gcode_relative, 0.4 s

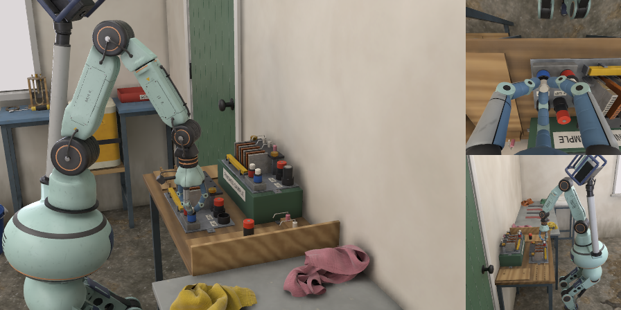R 290 -131 67, 3 3 -100, 51 86 4, 14, tips 0 -14 146, 14 8 146, -13 8 146. Base. Camera -87 -1645 782, 31 89 -33, 94 -33 -1

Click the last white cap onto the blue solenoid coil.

G91 G1 X-0.1 Y0.0 Z15.5 A-0.4 B0.3 C0.0 S21.6
M100 (thumb) 0.0 -3.9 0.2
M100 (index) 4.4 2.2 0.1
M100 (middle) -4.6 2.4 0.1
